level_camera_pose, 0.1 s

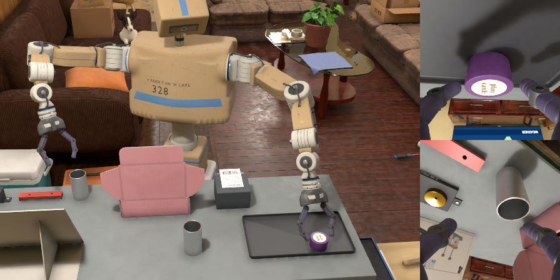R -524 979 1484, 24 90 -36, 83 0 56, 75, tips 0 -46 146, 0 46 147. L 349 1098 1223, 14 83 -54, 97 0 25, 67, tips 0 42 146, 0 -41 147. Base. Camera 1142, 0 52 85, 100 0 0
R369745621524590464583500556075t500500500i500500500 L587775556514583446597500525067t500500500i500500500 B500500500

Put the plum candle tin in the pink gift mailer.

L587778554514583446597500525069t500501500i500499500
